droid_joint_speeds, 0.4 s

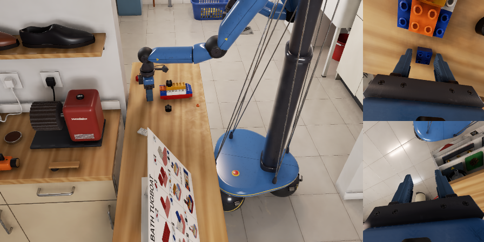R joints 1 -31 141 0 -110 -1, 237 -218 157, 0 0 -100, 0 100 0, 50. L joints 6 22 63 0 -85 17, 561 267 26, 0 0 -100, -40 92 0, 49. Torso joints 832. Base. Camera 100 1519 1034, 17 -73 -67, -97 -23 0

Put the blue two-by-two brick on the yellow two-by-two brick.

[0.00, 0.00, 0.00, 0.00, 0.00, 0.00, 0.47, 0.00, 0.01, -0.07, 0.00, 0.05, 0.00, 0.89, 0.000, 0.000, 0.000, 0.000]
